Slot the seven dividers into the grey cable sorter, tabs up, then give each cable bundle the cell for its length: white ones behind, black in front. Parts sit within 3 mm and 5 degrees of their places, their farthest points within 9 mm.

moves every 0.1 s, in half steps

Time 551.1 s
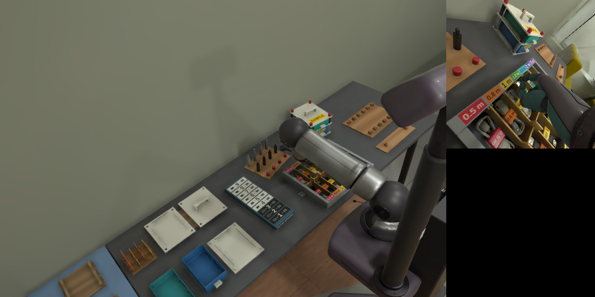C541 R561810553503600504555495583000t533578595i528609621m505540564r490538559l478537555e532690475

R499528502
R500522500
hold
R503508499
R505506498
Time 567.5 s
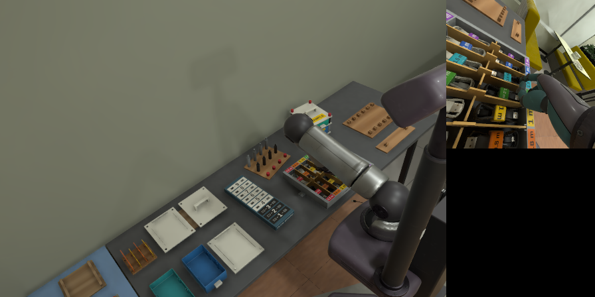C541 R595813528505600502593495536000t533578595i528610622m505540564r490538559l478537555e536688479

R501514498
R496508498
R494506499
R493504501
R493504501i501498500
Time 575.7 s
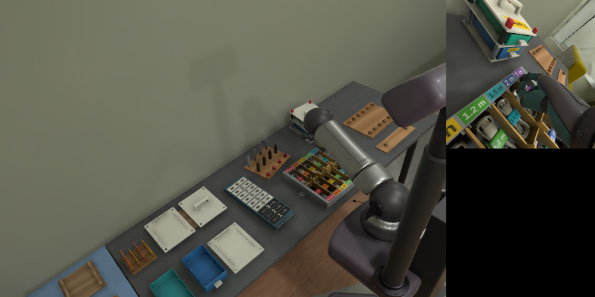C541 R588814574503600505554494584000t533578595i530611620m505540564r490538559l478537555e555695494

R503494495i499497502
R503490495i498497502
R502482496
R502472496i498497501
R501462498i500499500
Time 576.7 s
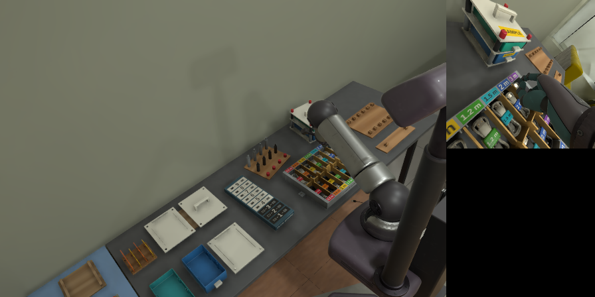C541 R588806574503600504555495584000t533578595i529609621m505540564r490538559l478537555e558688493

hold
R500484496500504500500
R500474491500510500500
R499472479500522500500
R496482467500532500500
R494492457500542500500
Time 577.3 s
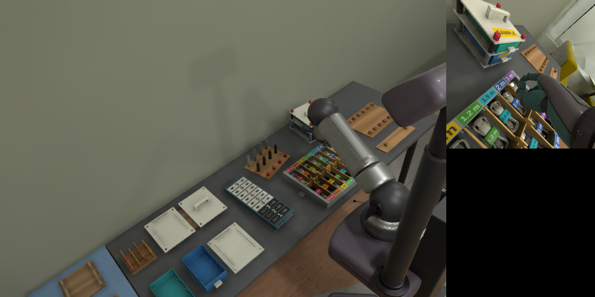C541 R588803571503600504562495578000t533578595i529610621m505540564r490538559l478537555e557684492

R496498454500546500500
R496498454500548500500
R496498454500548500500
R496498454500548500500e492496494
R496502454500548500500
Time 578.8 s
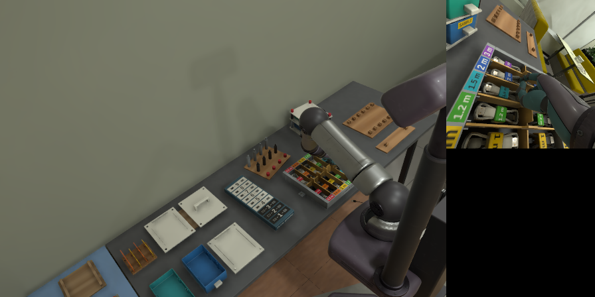C541 R586814556505600502593494536000t533578595i529611621m505540564r490538559l478537555e551692491

R495506497
R492504498
R492504498499500502500i500498501
R490504497
Ri500497502m500500501
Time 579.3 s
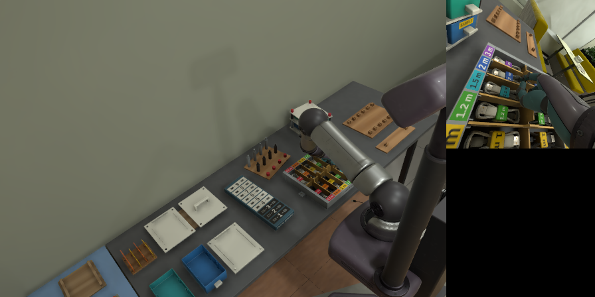C541 R586814557506600502593494535000t533578595i529612620m505540563r490538559l478537555e550693491

R493502496
R495500497i500496502
R495498497i501497501
R496496498
R496492498i501496501
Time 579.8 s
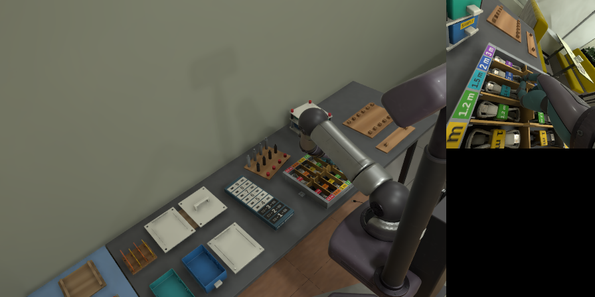C541 R585813556505600502593494536000t533578595i529611621m505540564r490538559l478537555e550692491

R499482497i501496502
R499472497i500496501
R501462498i500499500
R501460498i499502499
R503468499
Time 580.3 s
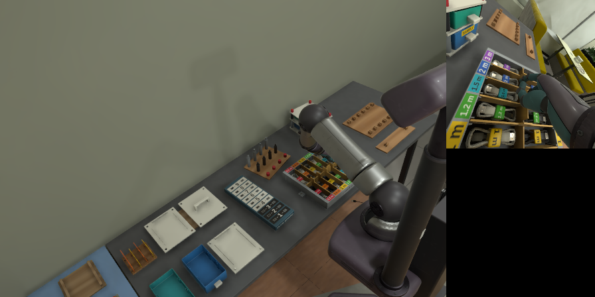C541 R584808556505600502593495536000t533578595i529609622m505540564r490538559l478537555e550688489

hold
R503490499
hold
hold
hold
R509488495500496500500
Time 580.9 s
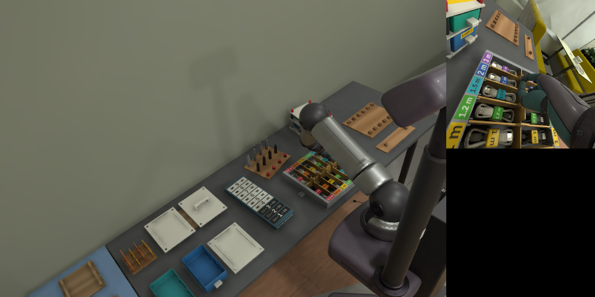C541 R585806556505600501593495536000t533578595i528610622m505540564r490538559l478537555e551686489

R521478493500490500500
R548478488501476498500
R571486481504464497500
R589494477502454496500
R593500474502452496500
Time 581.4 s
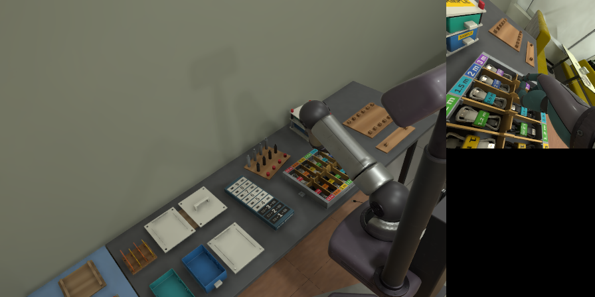C541 R594803554506600503586493551000t533578595i528610622m505540564r490538559l478537555e550683487

R584512474502456496500
R570528476501464498500
R545542484503476499500
R524548492
R512544497
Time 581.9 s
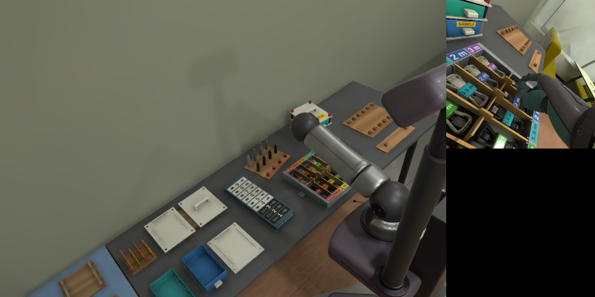C541 R607809551506600506572492569000t533578595i528610622m505540564r490538559l478537555e542695486

R508534502
R506526501500500500500
R504518502
R500512500
R498506499
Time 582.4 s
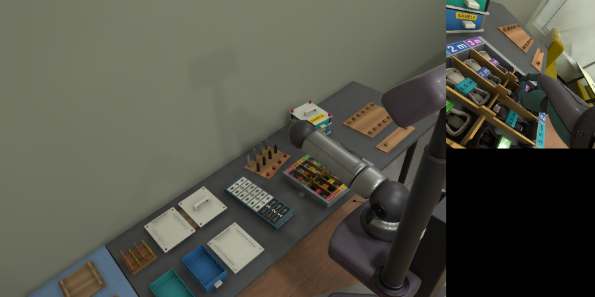C541 R608814551506600506572491569000t533578595i528610621m505540564r490538559l478537555e541702486

R496506500
R494504499i501499500
R494504499
R492504498
R494502499i502498501
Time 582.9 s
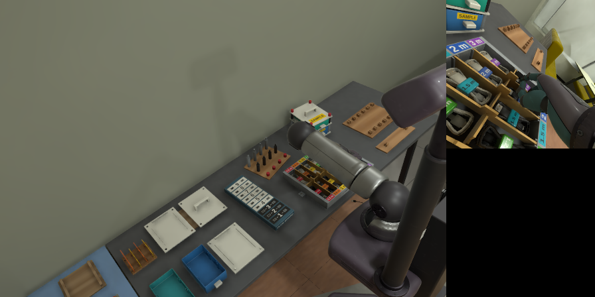C541 R607814551507600507572490568000t533578595i528612620m505540564r490538559l478537555e540702486

R496500500i502497501
R497498501i502496502
R498496499
R498494499i502496502
R498490499i502496501
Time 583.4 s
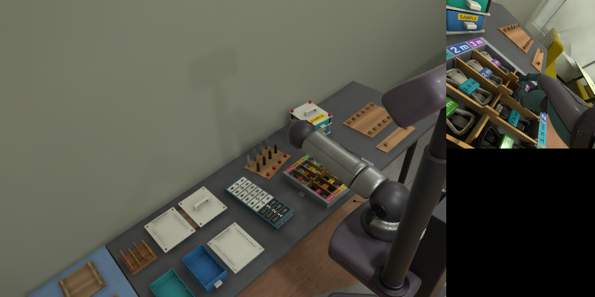C541 R606814552507600506572491569000t533578595i529611621m505540564r490538559l478537555e541701486

R498484499
R501476498
R502466496i499501500
R502460496i499502499
R501468498i499502499
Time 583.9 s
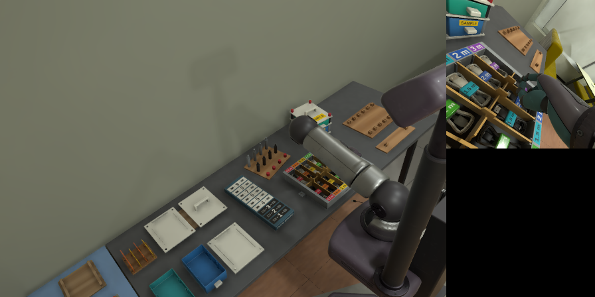C541 R606809552506600506572491569000t533578595i529608622m505540564r490538559l478537555e542695486

R501480498
hold
hold
hold
hold
R503486499500498500500
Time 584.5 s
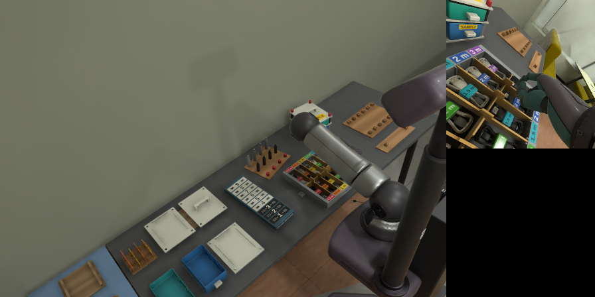C541 R606807552506600506572491569000t533578595i529609621m505540564r490538559l478537555e543693486

R504476500500492500500
R509474500500482500500e485508490
R512486499500474500500
R512510497500472500500
R507530499500478500500
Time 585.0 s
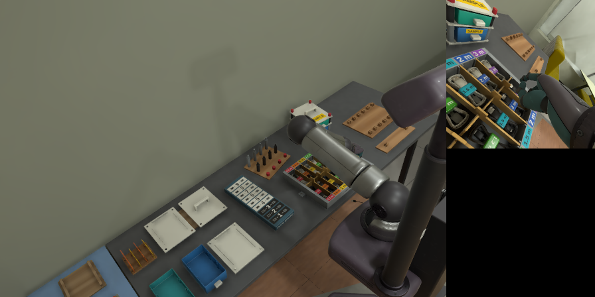C541 R607804552506600506564491577000t533578595i529609621m505540564r490538559l478537555e539696484

R505544498500486500500
R503546499
R504542500
R505534503
R505526503
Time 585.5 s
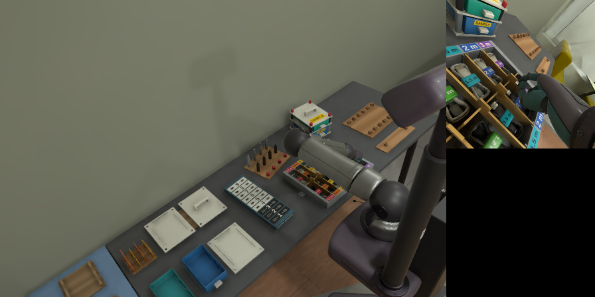C541 R608812552505600507559492580000t533578595i529609621m505540564r490538559l478537555e536708484

R504518500
R501510498
R500506496
R498506495i499499501
R496504494
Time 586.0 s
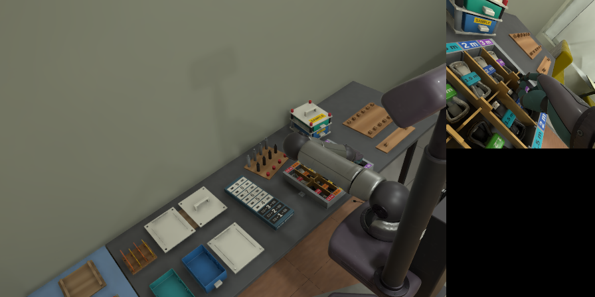C541 R608814552506600508559491580000t533578595i529611621m505540564r490538559l478537555e536711483

R496504494
R496504494
R498502495
Ri500496502
R500498496i501495502
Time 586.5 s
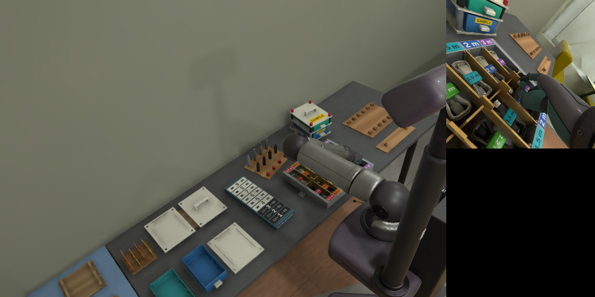C541 R608814552506600508559490580000t533578595i528613620m505540564r490538559l478537555e535711483

R499496497
R499494497
R499492497i500495502
R502484496i500495502e502484501
R502474496e499478497
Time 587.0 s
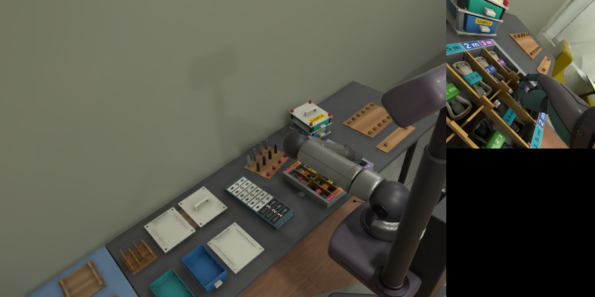C541 R607813551505600507559491580000t533578595i529608622m505540564r490538559l478537555e535709483

R501464498i500499500e501468498
R501460498i500502499e504458500
R503468499i500503498
Ri500503499
hold
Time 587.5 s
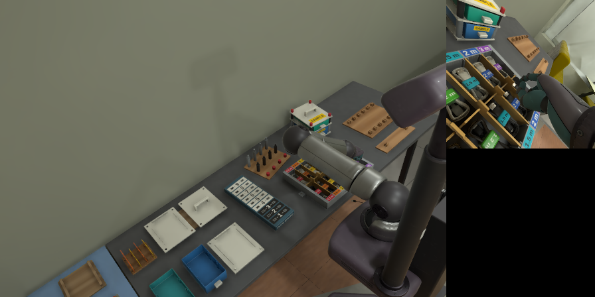C541 R607807551505600507559491580000t533578595i529609621m505540564r490538559l478537555e536703483

R501496498
hold
hold
R496484505
R486472515500498500500
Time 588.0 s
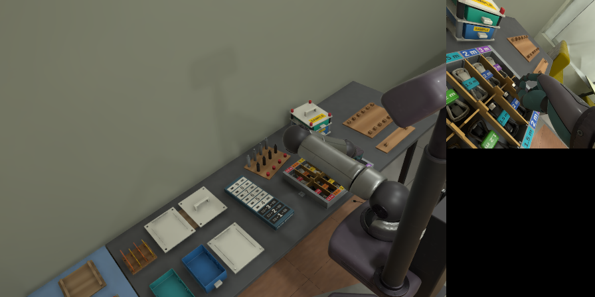C541 R607806551505600507559491580000t533578595i529610621m505540564r490538559l478537555e536702483

R462472542499496502500
R439482570496494503500
R419490594496494503500
R413494605496494503500
R422504596499494502500
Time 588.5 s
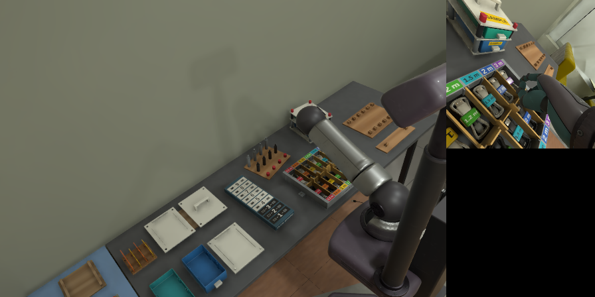C541 R596804564504600504556494582000t533578595i529610621m505540564r490538559l478537555e551687489

R438518577
R461536548
R478546523e516544521
R491546509e505542513
R496538503e500536509
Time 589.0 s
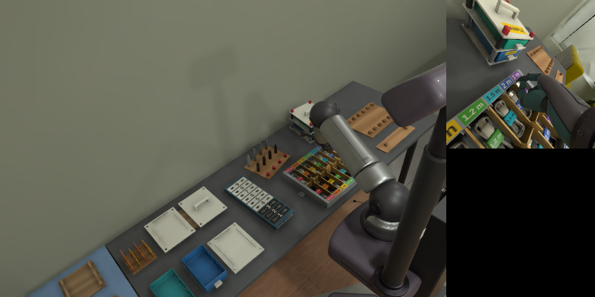C541 R587810574504600504555495583000t533578595i529610621m505540564r490538559l478537555e561690495

R497528501e496528505
R498522499e497524505
R501512498e495516502
hold
R504506495i500499500
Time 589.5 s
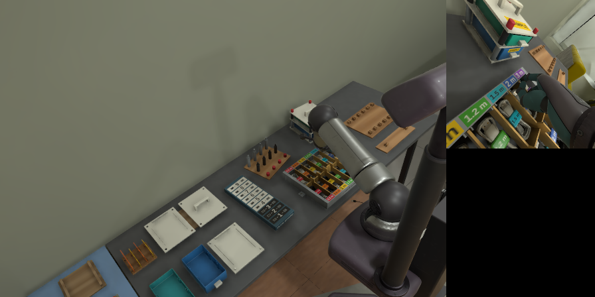C541 R587814575504600505555494583000t533578595i529610621m505540564r490538559l478537555e559694495

R505506494
hold
R505504494
R505502494
hold
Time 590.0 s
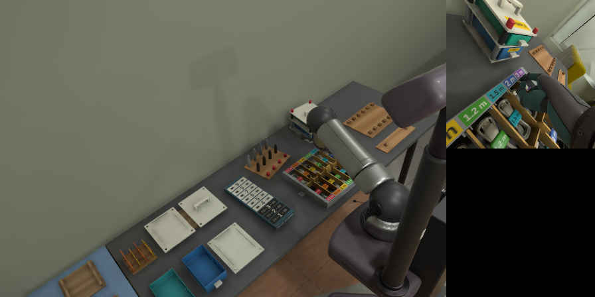C541 R588814575504600505555494584000t533578595i530611621m505540564r490538559l478537555e558695495

R505500494i499498501
R504498495497500501500
R504494495i498498501
R504490495
R504480495
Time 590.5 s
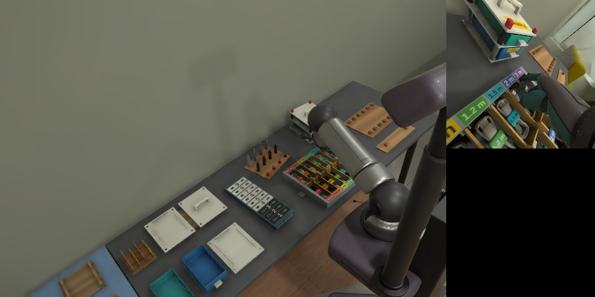C541 R588813574503600504554494584000t533578595i529609621m505540564r490538559l478537555e559693495

R502470496
R499460497
R499458497i501501500
R499466497
R501480498
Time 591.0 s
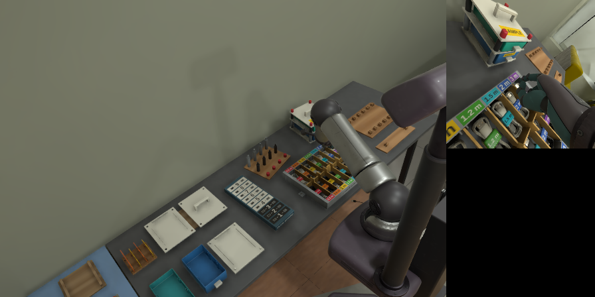C541 R588807574503600504555495584000t533578595i529610622m505540564r490538559l478537555e561687494

hold
hold
hold
R500486491
R501476480
R499476448
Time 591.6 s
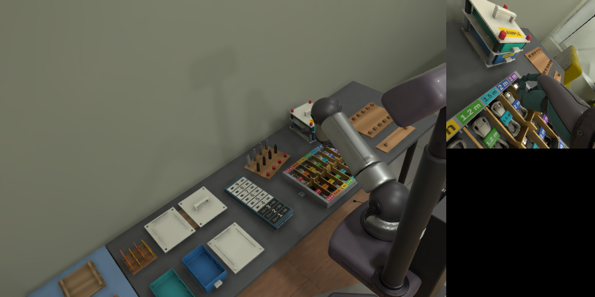C541 R588805573503600504555495584000t533578595i529610622m505540564r490538559l478537555e561685494

R498482412
R496492385
R498494372500500500500
R498494368
R500496373
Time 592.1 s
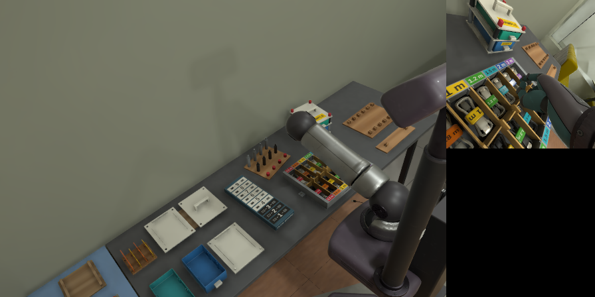C541 R587803553503600504554495584000t533578595i529610622m505540564r490538559l478537555e536689479

R502512396e400574413
R503530426e429576436
R503542457e459578465
R502548479e477564482
R501542494
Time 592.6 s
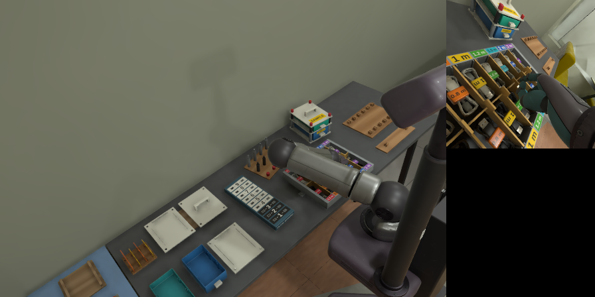C541 R587809538503600504555495584000t533578595i529610622m505540564r490538559l478537555e521703467

R498536499
R500528500
R502522501
hold
R504508500
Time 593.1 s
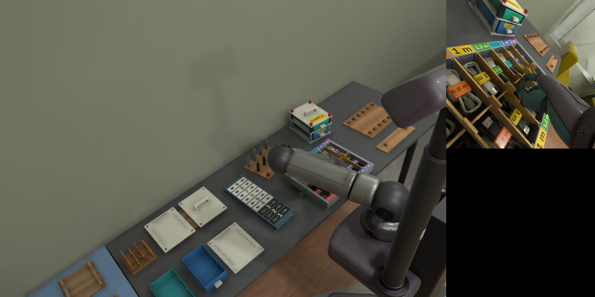C541 R587814539503600505555494584000t533578595i529610621m505540564r490538559l478537555e521709466

R505506498
R508506497
hold
R508506497i499499500
R508504497
